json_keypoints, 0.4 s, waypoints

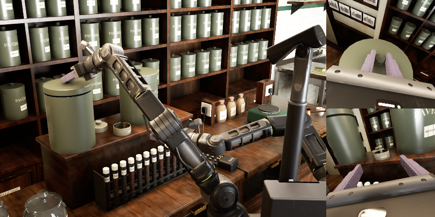R 389 426 304, 46 89 0, 89 -46 0, 102. L 351 794 549, 39 79 -47, 90 -44 1, 28. Camera -1006 340 907, 94 5 -33, 5 -100 0
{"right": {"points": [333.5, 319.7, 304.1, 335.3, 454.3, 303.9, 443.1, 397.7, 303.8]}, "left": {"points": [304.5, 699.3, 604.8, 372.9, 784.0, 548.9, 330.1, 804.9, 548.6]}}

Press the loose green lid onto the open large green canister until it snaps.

{"right": {"points": [333.3, 319.8, 304.0, 335.1, 454.4, 303.8, 442.9, 397.9, 303.8]}, "left": {"points": [304.9, 699.4, 593.1, 360.9, 790.0, 537.0, 343.0, 798.8, 536.9]}}
